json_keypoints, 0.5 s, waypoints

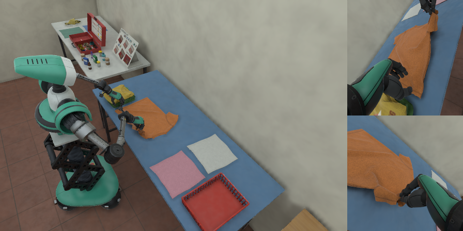R 451 -163 110, 5 0 -100, 100 1 5, 0, tips 14 40 125, 22 48 125, 7 52 126, -13 47 121, -27 49 109. L 425 163 90, 4 -3 -100, -80 60 -5, 36, tips 15 -22 124, 21 -72 125, 4 -72 125, -12 -72 121, -27 -74 109. Base. Camera -50 -1226 1395, 44 56 -70, 83 -56 7
{"right": {"points": [445.7, -163.3, 229.9, 441.4, -163.1, 109.6, 461.4, -162.9, 110.5], "thumb": [14.3, 39.8, 125.1], "index": [22.3, 47.9, 124.9], "middle": [7.1, 51.9, 125.5], "ring": [-12.8, 47.1, 121.2], "little": [-27.5, 48.7, 109.0]}, "left": {"points": [419.9, 166.5, 209.9, 402.4, 180.2, 88.7, 446.7, 146.7, 91.3], "thumb": [15.2, -21.5, 124.1], "index": [20.9, -71.9, 125.1], "middle": [3.9, -72.2, 125.1], "ring": [-12.2, -72.3, 121.5], "little": [-27.3, -74.5, 109.5]}, "base": [0.0, 0.0, 0.000]}

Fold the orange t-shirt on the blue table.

{"right": {"points": [445.8, -163.3, 229.9, 441.5, -163.2, 109.6, 461.5, -162.9, 110.5], "thumb": [21.1, 81.6, 100.7], "index": [17.8, 26.7, 113.4], "middle": [4.9, 39.3, 119.2], "ring": [-12.7, 46.9, 121.2], "little": [-27.0, 49.1, 108.7]}, "left": {"points": [416.2, 164.9, 207.2, 395.9, 173.9, 86.0, 446.6, 151.7, 88.6], "thumb": [15.1, -21.6, 124.1], "middle": [3.9, -72.4, 125.1], "ring": [-12.2, -72.4, 121.4], "little": [-28.0, -74.3, 109.3]}}
